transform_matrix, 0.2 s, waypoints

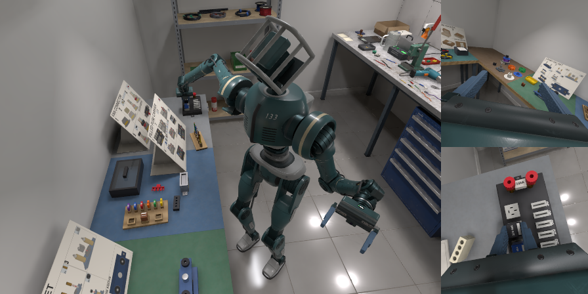R -49 -824 84, -27 -38 -88, -82 57 0, 27. L 272 482 311, 99 11 -7, 11 -99 5, 110. Base. Camera 799 581 1029, -48 -59 -65, -76 65 -4
right matrix: -0.501 -0.824 -0.266 -0.049 -0.729 0.567 -0.384 -0.824 0.467 0.002 -0.884 0.084; gripper: 0.027
left matrix: 0.064 0.112 0.992 0.272 0.057 -0.992 0.109 0.482 0.996 0.050 -0.070 0.311; gripper: 0.110
base: 0.000 0.000 0.000

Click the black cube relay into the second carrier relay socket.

right matrix: -0.503 -0.824 -0.261 -0.049 -0.724 0.567 -0.394 -0.824 0.472 -0.009 -0.881 0.078; gripper: 0.019
